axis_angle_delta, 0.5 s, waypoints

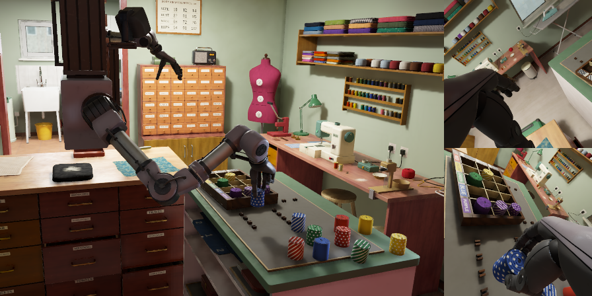R 555 -405 1043, 0 0 -100, 69 73 0, 37, tips 14 21 124, 23 73 125, 5 72 125, -12 42 56, -27 39 52. L 416 414 1378, 0 0 -100, -100 0 0, 96, tips 15 12 123, 26 -105 124, 5 -106 125, -16 -106 122, -40 -102 103. Base. Camera -53 -1673 1545, 34 91 -24, 94 -34 3

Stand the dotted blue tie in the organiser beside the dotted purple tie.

right position: 5.4 12.0 0.0; rotation: 0.06 0.02 1.00 1.2; gripper: 2.2; thumb: 0.1 1.2 -0.2; index: -0.1 -0.6 -0.1; middle: 0.0 -0.6 -0.2; ring: 0.0 0.1 0.0; little: 0.0 0.1 0.0
left position: 0.0 0.0 0.0; rotation: -0.89 -0.45 -0.04 0.1
base: 0.0 0.0 0.0
